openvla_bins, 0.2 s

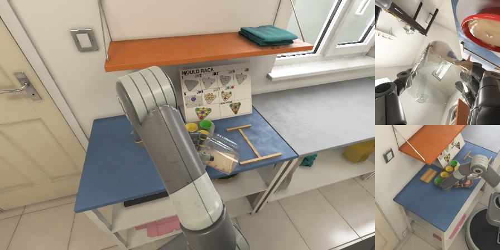R 86 101 678, 97 21 -13, 17 -23 96, 106, tips 0 -64 176, 30 60 178, 0 66 178, -30 58 178. Base. Head -31 42. Camera 1419, 0 -74 -67

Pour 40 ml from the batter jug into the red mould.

128 128 128 128 128 128 153 128 128 128 128 128 128 128 128 128 128 128 128 128 128 128 128 128
